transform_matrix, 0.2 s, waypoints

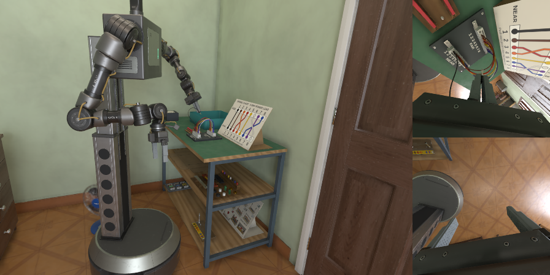R 223 -274 865, 11 -19 -98, 56 -80 22, 110. L 342 389 970, 47 -36 -81, 82 -16 55, 5. Base. Camera 459 -1265 1265, -3 96 -28, 100 5 5
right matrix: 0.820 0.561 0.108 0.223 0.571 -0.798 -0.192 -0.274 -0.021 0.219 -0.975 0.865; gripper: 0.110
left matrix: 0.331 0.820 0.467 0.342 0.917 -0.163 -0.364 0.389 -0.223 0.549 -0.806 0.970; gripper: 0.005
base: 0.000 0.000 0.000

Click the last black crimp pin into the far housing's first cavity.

right matrix: 0.824 0.557 0.109 0.224 0.567 -0.801 -0.192 -0.274 -0.019 0.220 -0.975 0.864
left matrix: -0.307 0.840 0.448 0.376 0.723 0.511 -0.464 0.460 -0.619 0.181 -0.764 0.921; gripper: 0.000
